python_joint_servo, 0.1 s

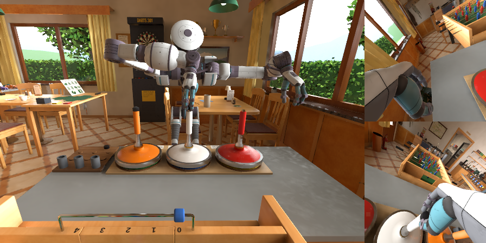R joints 135 29 -99 118 -115 91 -77, 679 9 322, 0 0 -100, 97 -26 0, 23, tips 22 37 153, 31 78 154, 5 82 155. L joints 147 95 -106 118 67 -74 45, 603 570 334, 0 1 -100, -94 -34 0, 50, tips 22 -23 153, 30 -93 155, 6 -94 154. Torso joints 405. Base. Camera 1563 -42 505, -96 1 -29, 1 100 1
right.servo_j([2.354, 0.515, -1.730, 2.054, -2.014, 1.589, -1.338])
right.gripper.move(0.023)
right.move_thumb(0.022, 0.037, 0.153)
right.move_index(0.031, 0.078, 0.154)
right.move_middle(0.005, 0.082, 0.155)
left.servo_j([2.559, 1.658, -1.851, 2.063, 1.172, -1.292, 0.784])
left.gripper.move(0.050)
left.move_thumb(0.022, -0.023, 0.153)
left.move_index(0.030, -0.093, 0.155)
left.move_middle(0.006, -0.094, 0.154)
torso.move(0.405)
base.move(0.000, 0.000, 0.000)

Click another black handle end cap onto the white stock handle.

right.servo_j([2.348, 0.515, -1.734, 2.057, -2.021, 1.587, -1.334])
right.gripper.move(0.008)
right.move_thumb(0.024, 0.060, 0.145)
right.move_index(0.030, 0.064, 0.150)
right.move_middle(0.006, 0.072, 0.151)
left.gripper.move(0.051)
left.move_index(0.030, -0.094, 0.155)
left.move_middle(0.006, -0.093, 0.154)
